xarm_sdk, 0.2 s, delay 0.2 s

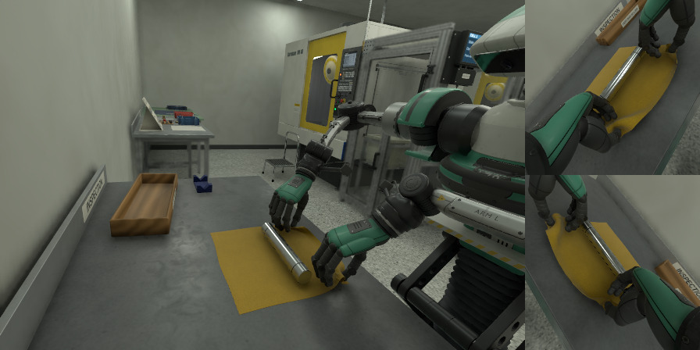R 412 -260 894, 4 1 -100, 90 43 4, 16, tips 16 37 122, 21 65 124, 4 71 124, -13 68 121, -28 70 109. L 411 -51 895, 4 -2 -100, -91 42 -4, 22, tips 16 -32 122, 21 -67 124, 4 -71 124, -12 -68 122, -28 -71 109. Base. Camera 733 305 1233, -36 -89 -30, -93 35 8
right.set_servo_cartesian([412.0, -259.5, 893.9, 177.8, 0.5, 115.3])
right.set_gripper_position(146)
right.move_thumb(16.1, 36.7, 121.6)
right.move_index(20.8, 65.2, 123.9)
right.move_middle(4.1, 71.3, 124.4)
right.move_ring(-12.6, 67.9, 121.5)
right.move_little(-27.8, 69.8, 109.5)
left.set_servo_cartesian([410.9, -51.4, 894.6, -177.6, -0.3, -114.6])
left.set_gripper_position(193)
left.move_thumb(15.7, -32.2, 122.2)
left.move_index(20.8, -66.8, 124.2)
left.move_middle(4.3, -71.2, 124.4)
left.move_ring(-12.3, -68.4, 121.7)
left.move_little(-27.8, -70.6, 109.3)
base.move(0.0, 0.0, 0.0)

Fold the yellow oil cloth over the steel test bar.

right.set_servo_cartesian([405.9, -262.6, 894.8, 175.6, 0.7, 115.2])
right.set_gripper_position(179)
right.move_thumb(15.2, 31.7, 124.4)
right.move_index(20.9, 64.3, 124.9)
right.move_middle(4.1, 66.7, 125.6)
right.move_ring(-12.6, 62.5, 121.4)
right.move_little(-27.9, 64.4, 109.5)
left.set_servo_cartesian([405.1, -48.3, 895.3, -175.7, -0.1, -114.6])
left.set_gripper_position(184)
left.move_thumb(15.0, -30.5, 124.3)
left.move_index(20.8, -64.7, 125.1)
left.move_middle(4.3, -64.3, 125.1)
left.move_ring(-12.3, -62.7, 121.7)
left.move_little(-27.9, -64.9, 109.3)
base.move(-0.1, 0.1, 0.0)
